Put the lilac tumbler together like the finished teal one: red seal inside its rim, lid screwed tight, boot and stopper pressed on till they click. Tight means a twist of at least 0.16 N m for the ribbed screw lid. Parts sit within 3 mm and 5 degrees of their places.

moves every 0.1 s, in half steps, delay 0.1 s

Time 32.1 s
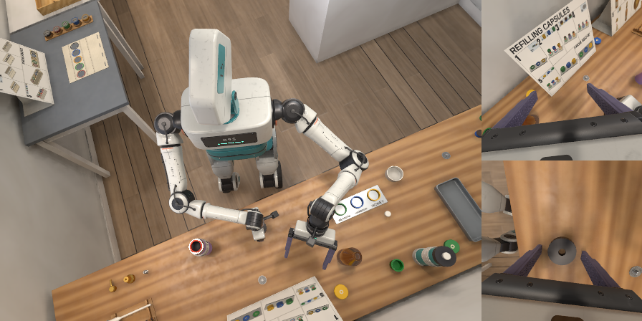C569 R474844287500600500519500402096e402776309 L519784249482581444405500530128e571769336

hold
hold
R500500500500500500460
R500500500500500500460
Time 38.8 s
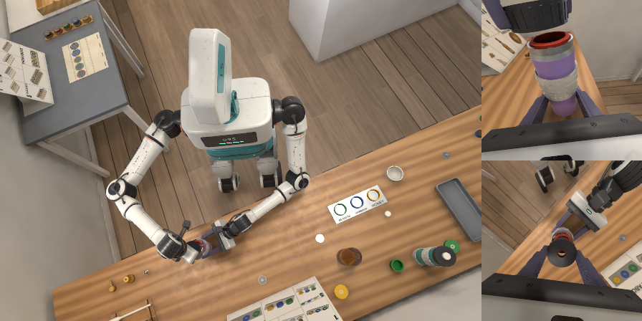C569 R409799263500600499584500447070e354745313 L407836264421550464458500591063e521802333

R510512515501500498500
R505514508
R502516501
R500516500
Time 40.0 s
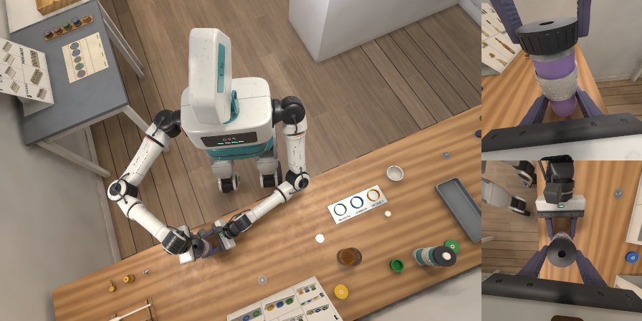C569 R410803266500600500516500401070e354748313 L407836264421550464458500591063e521802333

R501510498498612499500
R501510498498610499500
R501510498498610499500e496502502
R499510497498612499500
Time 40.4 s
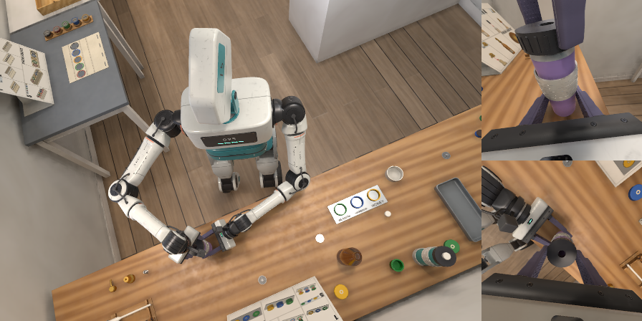C569 R410803266500600500438500422070e354749313 L407836264421550464458500591063e521802333

R499508497498612499500
R499508497500610500500
R499508497500610500500
R499508497500612500500
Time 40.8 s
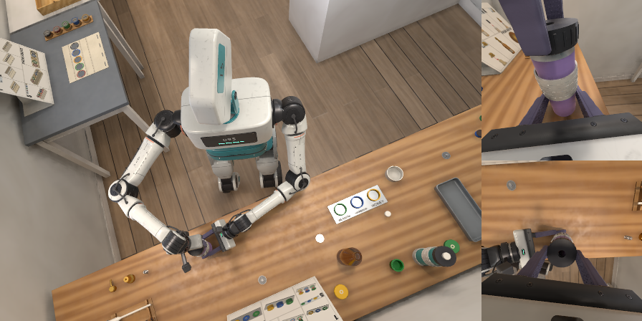C569 R410803266500600500400500493070e354749313 L407836264421550464458499591063e521802333

R499508497500612500500
R499508497500610500500
R499508497498610499500
R498508499498612499500
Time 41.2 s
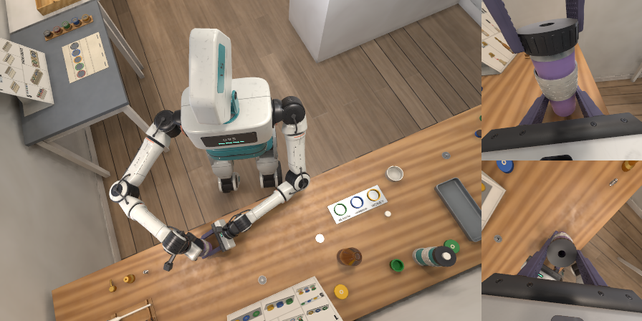C569 R411804266500600500434500575070e354751313 L407836264422551464458500591063e520802333

R499508497498612499500
R499508497500610500500 L500500500499500502500
R499508497498602499500
R497506498498566499500
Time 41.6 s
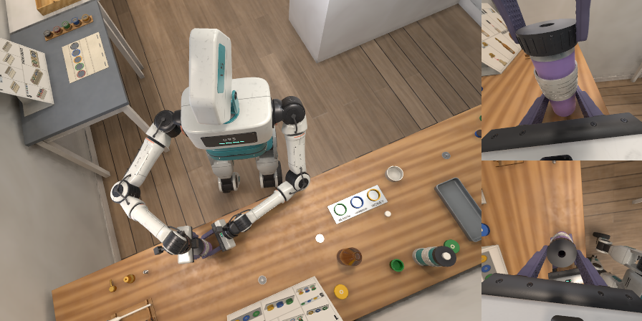C569 R411804266500600500500500600070e355751313 L407836264421550464458500591063e521802333

hold
hold
hold
R500500500500500500500
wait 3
R498500499500500500514
hold
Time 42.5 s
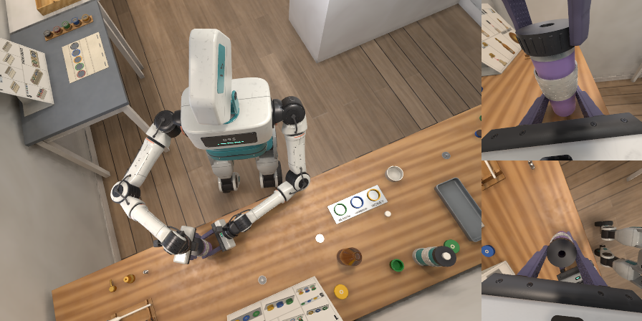C569 R411804266500600500519500598070e354752313 L407836264421550464458500591063e521802333

hold
R500500500
R500502500500484500500
R500504500499442502500
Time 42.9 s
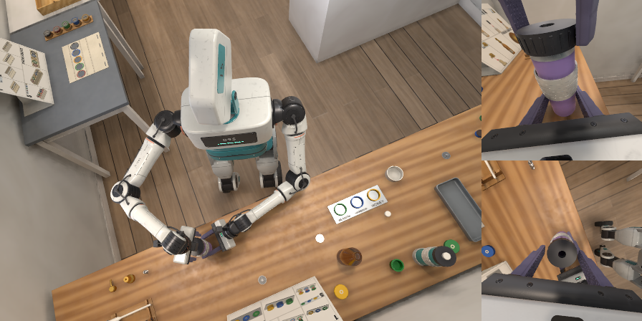C569 R411804266500600500518500598084e354752313 L407836264421550464458500591063e521802333

R498506499499408502500
R498504499500394500500
R500500500500392500500
R500498500500390500500
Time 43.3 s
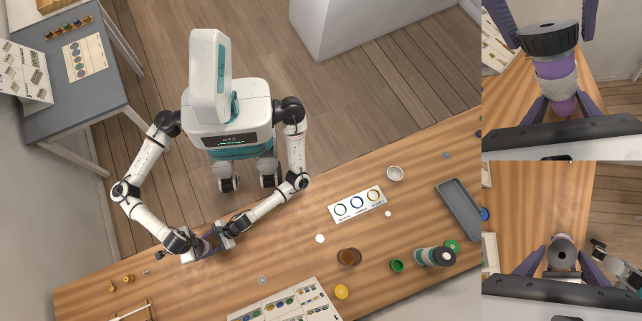C569 R410805266500600500461500592084e354752313 L407836264421550464458500591063e521802333

R500500500500390500500
R500500500500392500500
R500500500500392500500
R500500500500390500500
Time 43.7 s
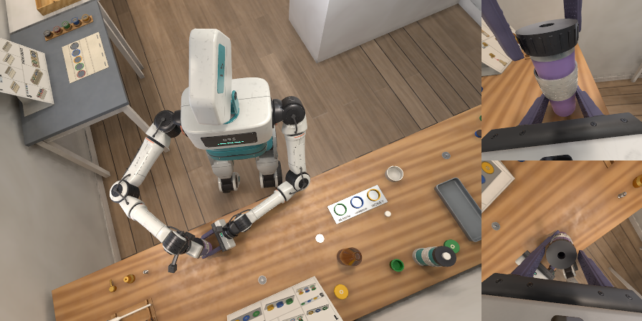C569 R410804266500600500406500534084e354751313 L407836264421550464458500591063e521802333

R500500500500390500500
R500500500500392500500
R500500500500392500500
R500500500500392500500
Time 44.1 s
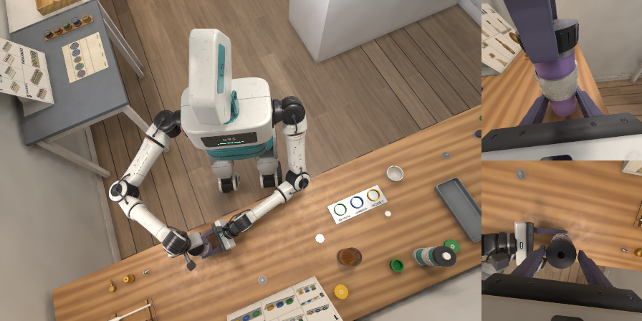C569 R410804265500600500416500445084e354750313 L407836264421550464458500591063e521802333

R500500500500392500500
R500500500500392500500
R500500500500390500500
R500500500499390502500
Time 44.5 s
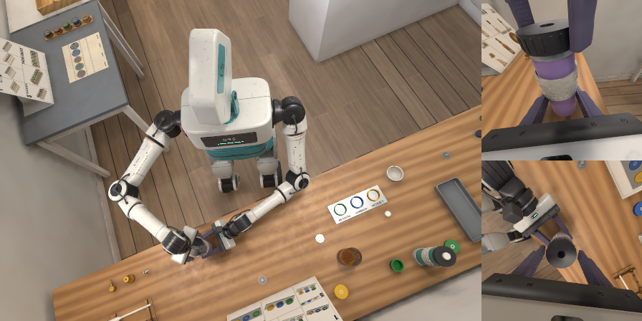C569 R410804266500600500483500401084e353749314 L407836264421550464458500591063e521802333

R500500500499408502500
R500500500500452500500
R500500500501486498500
hold
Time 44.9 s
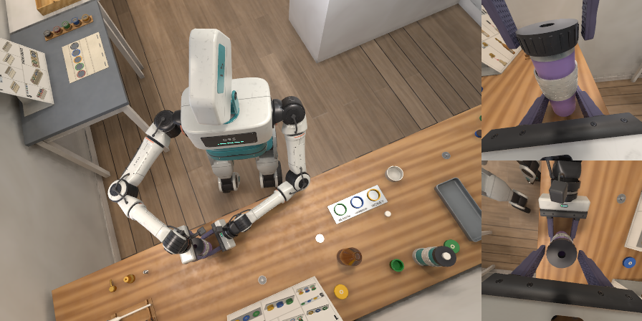C569 R410804266500600499535499406084e353749314 L407836264421550464458500591063e521802333

R500502500500500500481
hold
R500500500
hold
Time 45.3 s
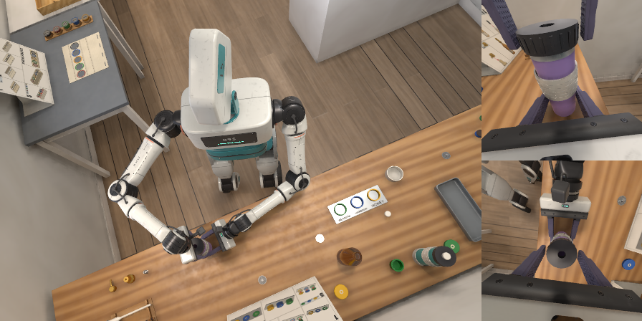C569 R410805266500600499536499407071e353749314 L407836264421550464458500591063e521802333

hold
R500500500500502500494
R500500500500518500500
R500500500500560500500
R500500500500594500500
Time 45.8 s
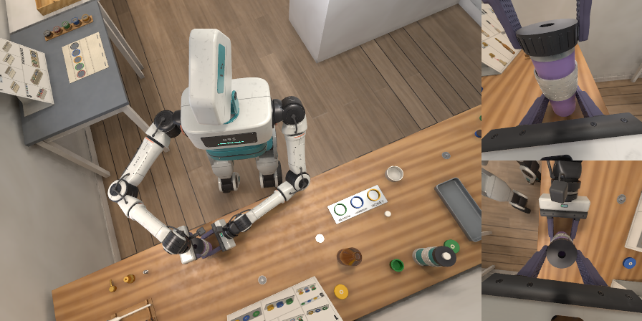C569 R410805266500600499531499405071e353749314 L407836264421550464458500591063e521802333

R500498500500608500500
R501498498500610500500e500496500
R501498498500610500500
R500498500500610500500
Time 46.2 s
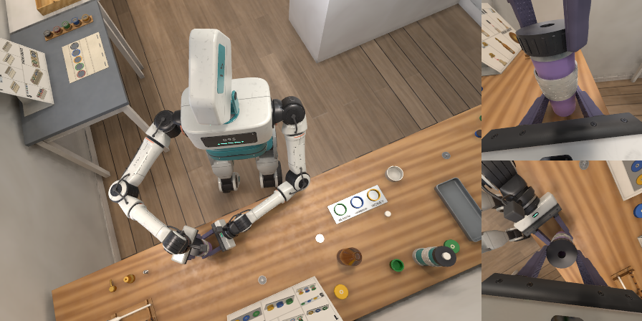C569 R410805266500600500456500410071e354750314 L407836264421550464458500591063e521802333

R500498500498610499500
R500498500498610499500
R501498498498610499500
R501498498499610497500
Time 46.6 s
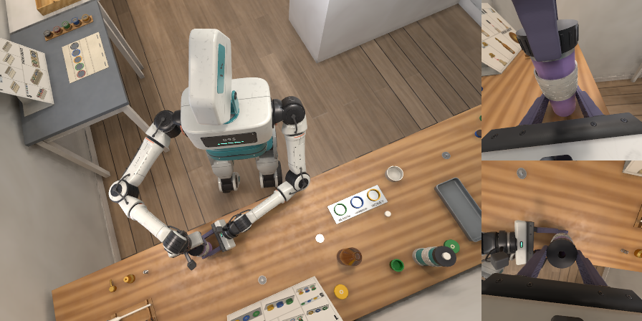C569 R410805266500600499404500472071e354750314 L407836264421550464458500591063e521802333

R499498497499610497500
R498498499498610499500
R501498498498610499500
R501498498498610499500
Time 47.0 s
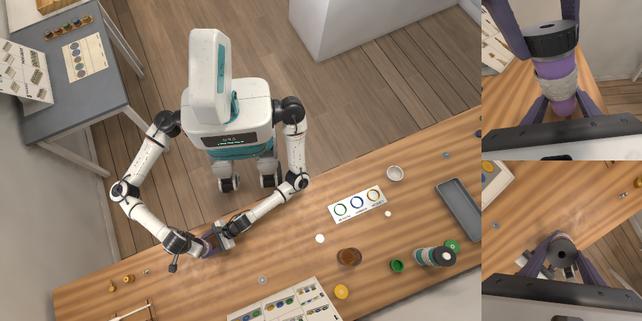C569 R410805266500600500420500560071e354752313 L407836264422551464458500591063e520802333

R499496497498610499500
R498496499498602499500
R498496499498584499500e497494501
R499496497498568499500 L502502501
